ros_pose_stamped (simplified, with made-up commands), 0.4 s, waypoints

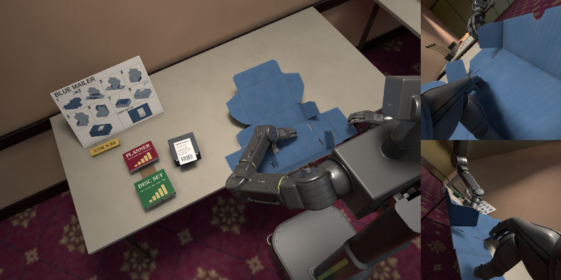R 327 -264 826, 38 47 -80, 49 62 61, 62, tips 13 2 104, 18 77 105, 3 77 105, -11 77 103, -23 78 91. L 430 33 757, 1 -2 -100, -5 100 -2, 81, tips 13 32 89, 18 -110 89, 3 -112 90, -11 -111 87, -26 -105 71. Base. Camera -138 546 2112, 48 -15 -87, -43 -90 -9
right_pose: {position: {x: 0.3268, y: -0.2643, z: 0.8259}, orientation: {x: 0.311, y: 0.895, z: 0.302, w: 0.105}}
right_gripper: {position: 0.0623}
right_thumb: {thumb_x: 0.0128, thumb_y: 0.0020, thumb_z: 0.1045}
right_index: {index_x: 0.0178, index_y: 0.0768, index_z: 0.1054}
right_middle: {middle_x: 0.0033, middle_y: 0.0769, middle_z: 0.1049}
right_ring: {ring_x: -0.0109, ring_y: 0.0775, ring_z: 0.1027}
right_little: {little_x: -0.0234, little_y: 0.0784, little_z: 0.0905}
left_pose: {position: {x: 0.4301, y: 0.0327, z: 0.7574}, orientation: {x: -0.026, y: 1.000, z: -0.009, w: 0.005}}
left_gripper: {position: 0.0806}
left_thumb: {thumb_x: 0.0130, thumb_y: 0.0315, thumb_z: 0.0885}
left_index: {index_x: 0.0179, index_y: -0.1098, index_z: 0.0894}
left_middle: {middle_x: 0.0031, middle_y: -0.1116, middle_z: 0.0903}
left_ring: {ring_x: -0.0108, ring_y: -0.1113, ring_z: 0.0874}
left_little: {little_x: -0.0259, little_y: -0.1045, little_z: 0.0707}
base: {forward: 0.0000, left: 0.0000, turn_left: 0.000}

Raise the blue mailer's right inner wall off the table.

right_pose: {position: {x: 0.2875, y: -0.2677, z: 0.7930}, orientation: {x: 0.406, y: 0.816, z: 0.363, w: 0.194}}
right_gripper: {position: 0.0625}
right_thumb: {thumb_x: 0.0129, thumb_y: 0.0013, thumb_z: 0.1042}
right_index: {index_x: 0.0176, index_y: 0.0763, index_z: 0.1053}
right_middle: {middle_x: 0.0034, middle_y: 0.0771, middle_z: 0.1050}
right_little: {little_x: -0.0229, little_y: 0.0788, little_z: 0.0907}
left_pose: {position: {x: 0.4286, y: 0.0348, z: 0.7500}, orientation: {x: -0.029, y: 1.000, z: 0.000, w: 0.000}}
left_thumb: {thumb_x: 0.0146, thumb_y: 0.0276, thumb_z: 0.0923}
left_middle: {middle_x: 0.0029, middle_y: -0.0967, middle_z: 0.0981}
left_ring: {ring_x: -0.0107, ring_y: -0.1105, ring_z: 0.0881}
left_little: {little_x: -0.0261, little_y: -0.1050, little_z: 0.0697}
